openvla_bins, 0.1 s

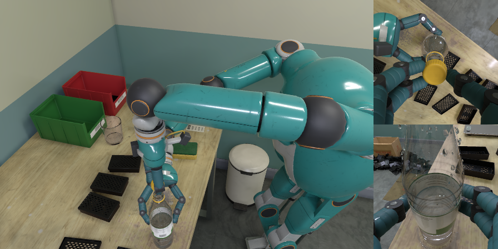R -69 251 769, 2 89 -46, -100 1 -1, 54, tips 0 -37 145, 12 34 146, -12 33 146. L -70 134 663, 1 78 63, 28 60 -75, 22, tips 0 20 145, 12 -20 146, -12 -17 146. Camera 778, -1 -78 -63

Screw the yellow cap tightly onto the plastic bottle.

128 128 128 128 128 128 77 128 128 128 128 128 128 128 128 128 128 128 128 128 128 128 15 128 128 128 128 128 128 128 128 128
